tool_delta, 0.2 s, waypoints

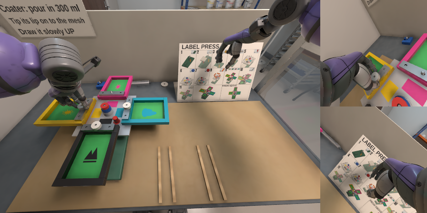R 281 235 453, 0 100 0, -30 0 96, 39, tips 15 20 124, 24 73 125, 6 74 125, -10 40 66. L -303 309 269, 0 100 0, 95 0 -32, 27, tips 15 -26 125, 24 -67 126, 7 -67 126, -10 -40 66. Base. Head -3 50. Camera 463, 0 76 65, 100 0 0

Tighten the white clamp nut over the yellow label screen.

R500500500500500500501t500499500i500500500m500500500r500500500 L500499500500500534483t501494499i500504500m500504500r500500500 B500500500
